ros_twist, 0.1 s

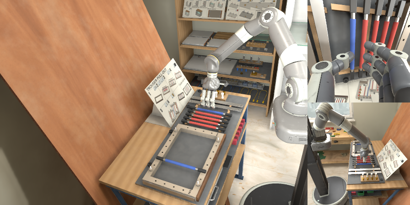R 501 -267 964, 6 26 -96, 23 94 26, 20, tips 0 -23 175, 30 21 178, 0 21 178, -30 21 178. Base. Camera 372 1226 2060, 26 -78 -58, -97 -23 -12

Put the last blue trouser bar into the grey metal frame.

twist: {linear: {x: -0.001, y: -0.014, z: -0.084}, angular: {x: -0.01, y: -0.03, z: -0.07}}
gripper: {position: 0.020}
thumb: {thumb_x: 0.000, thumb_y: 0.000, thumb_z: 0.000}
index: {index_x: 0.000, index_y: 0.000, index_z: 0.000}
middle: {middle_x: 0.000, middle_y: 0.000, middle_z: 0.000}
ring: {ring_x: 0.000, ring_y: 0.000, ring_z: 0.000}
cmd_vel: {linear: {x: 0.000, y: 0.000}, angular: {z: 0.00}}
